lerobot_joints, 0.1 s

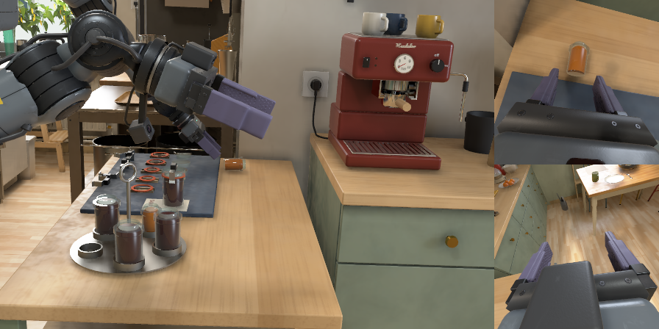R joints -7 22 -5 135 10 -59 16, 526 -291 1172, 93 -9 -36, -10 -100 1, 94. L joints 33 74 -94 56 16 16 -83, 439 702 863, 71 1 -71, 2 -100 0, 60. Torso joints 551. Base. Camera 494 -961 1302, 3 96 -28, 100 -1 4
{"right_j1.pos": -7.4, "right_j2.pos": 21.9, "right_j3.pos": -5.4, "right_j4.pos": 134.5, "right_j5.pos": 10.0, "right_j6.pos": -58.9, "right_j7.pos": 15.8, "right_grip.pos": 100, "left_j1.pos": 33.3, "left_j2.pos": 73.6, "left_j3.pos": -93.9, "left_j4.pos": 56.3, "left_j5.pos": 16.1, "left_j6.pos": 15.7, "left_j7.pos": -83.4, "left_grip.pos": 63, "t1.pos": 550.8, "forward.pos": 0.0, "left.pos": 0.0, "turn_left.pos": 0.0}

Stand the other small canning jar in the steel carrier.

{"right_j1.pos": -7.4, "right_j2.pos": 21.9, "right_j3.pos": -5.5, "right_j4.pos": 134.5, "right_j5.pos": 10.0, "right_j6.pos": -58.9, "right_j7.pos": 15.8, "right_grip.pos": 100, "left_j1.pos": 33.3, "left_j2.pos": 73.6, "left_j3.pos": -93.9, "left_j4.pos": 56.3, "left_j5.pos": 16.1, "left_j6.pos": 15.7, "left_j7.pos": -83.4, "left_grip.pos": 61, "t1.pos": 550.8, "forward.pos": -0.1, "left.pos": 0.0, "turn_left.pos": 0.0}
